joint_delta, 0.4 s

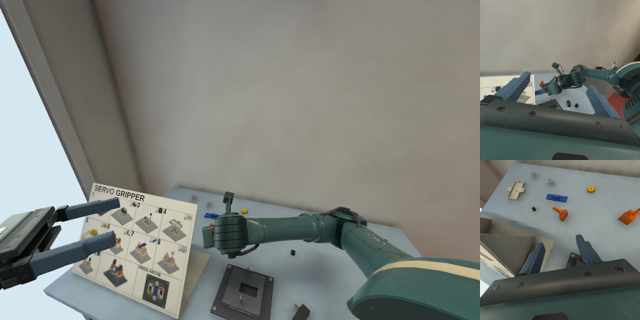R joints 56 42 -67 130 -154 102 82, 462 -170 957, 67 -14 -73, -22 -98 -1, 61. L joints 37 38 -20 121 -70 57 -25, 400 49 1164, 8 -99 -7, -99 -9 12, 110. Torso joints 395. Base. Camera 110 -45 1360, 81 -44 -39, -48 -88 0

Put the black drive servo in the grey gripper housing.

R515572541471727444418500 L498500500500500500498500 T501 B500500500
